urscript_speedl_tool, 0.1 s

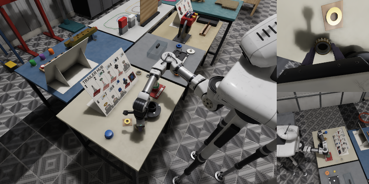R 5 908 479, 0 100 0, -10 0 99, 54. Base. Camera 944, 0 77 64, 100 0 0

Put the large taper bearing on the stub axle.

speedl(in_tool([-0.065, 0.106, -0.208, 0.02, 0.03, -0.45]), a=5)
rq_move(150)
set_base([0.000, 0.000, 0.00])
